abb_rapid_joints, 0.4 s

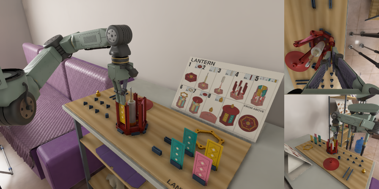R joints -42 107 67 121 62 99 10, 558 -147 167, -3 -1 -100, -100 9 3, 3. Torso joints 579. Base. Camera 147 -607 480, 69 59 -43, 65 -76 0
MoveAbsJ [-41.8,107.1,67.1,120.8,61.7,99.4,9.8], vmax, fine, tool0;
g_MoveTo 2.5;
Set_torso [578.9];
Set_base [0.0,0.0,0.0];

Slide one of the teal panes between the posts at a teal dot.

MoveAbsJ [-41.7,107.6,66.4,120.2,60.9,99.9,9.9], vmax, fine, tool0;
g_MoveTo 13.0;
Set_base [-0.2,0.1,0.0];
